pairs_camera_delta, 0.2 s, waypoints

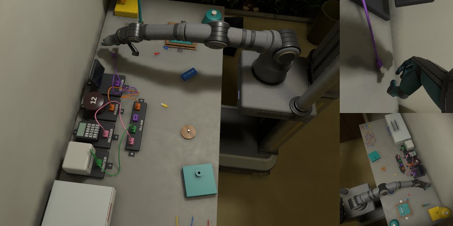R -257 -313 1274, -12 -14 98, -99 12 -10, 10, tips 14 23 90, 15 55 92, 5 37 63. Base. Camera 1047, 4 -44 -90

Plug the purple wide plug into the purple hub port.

position x=+1 y=+15 z=-1 rotation rx=+0.0 ry=-0.2 rz=-0.5 grip=+1 thumb thumb_x=+0 thumb_y=+0 thumb_z=+0 middle middle_x=+0 middle_y=+0 middle_z=+0 | base forward=+0 left=+0 turn_left=+0.0
